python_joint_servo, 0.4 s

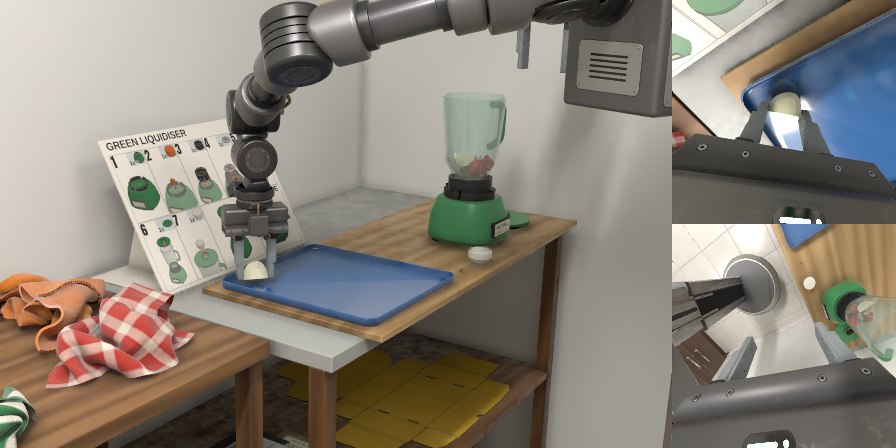R joints 128 -7 -97 120 -60 27 121, 321 40 405, 0 0 -100, 98 17 0, 82. L joints 69 53 -102 67 -58 -1 90, 502 523 42, 0 0 -100, -25 -97 0, 43. Torso joints 922. Camera -840 1143 534, 83 -49 -26, -50 -86 1
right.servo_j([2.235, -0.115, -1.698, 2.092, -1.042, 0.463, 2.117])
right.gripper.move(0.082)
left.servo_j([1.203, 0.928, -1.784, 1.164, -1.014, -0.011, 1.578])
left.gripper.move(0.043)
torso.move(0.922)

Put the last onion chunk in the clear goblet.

right.servo_j([2.237, -0.112, -1.698, 2.090, -1.043, 0.467, 2.112])
left.servo_j([1.359, 0.959, -1.769, 1.417, -1.185, -0.066, 1.777])
left.gripper.move(0.035)
torso.move(0.920)
